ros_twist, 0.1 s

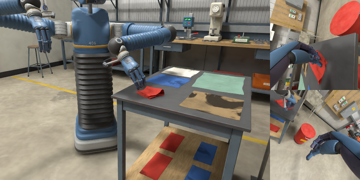R 746 -254 1010, 0 0 -100, 93 38 0, 30, tips 15 19 144, 23 64 142, 6 64 142, -10 65 138. L 884 175 839, 8 43 -90, -99 -10 -13, 7, tips 15 -30 144, 23 -53 142, 6 -53 142, -11 -54 137. Camera 1753 -79 1141, -91 25 -34, 26 97 2

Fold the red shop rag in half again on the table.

right_twist: {linear: {x: -0.001, y: -0.002, z: 0.000}, angular: {x: 0.00, y: 0.00, z: 0.00}}
right_gripper: {position: 0.030}
right_thumb: {thumb_x: 0.000, thumb_y: 0.000, thumb_z: 0.000}
right_index: {index_x: 0.000, index_y: 0.000, index_z: 0.000}
right_middle: {middle_x: 0.000, middle_y: 0.000, middle_z: 0.000}
right_ring: {ring_x: 0.000, ring_y: 0.000, ring_z: 0.000}
left_twist: {linear: {x: 0.003, y: -0.001, z: -0.056}, angular: {x: -0.02, y: -0.03, z: 0.09}}
left_gripper: {position: 0.008}
left_thumb: {thumb_x: 0.000, thumb_y: 0.000, thumb_z: 0.000}
left_index: {index_x: 0.000, index_y: 0.000, index_z: 0.000}
left_middle: {middle_x: 0.000, middle_y: 0.000, middle_z: 0.000}
left_ring: {ring_x: 0.000, ring_y: 0.000, ring_z: 0.000}
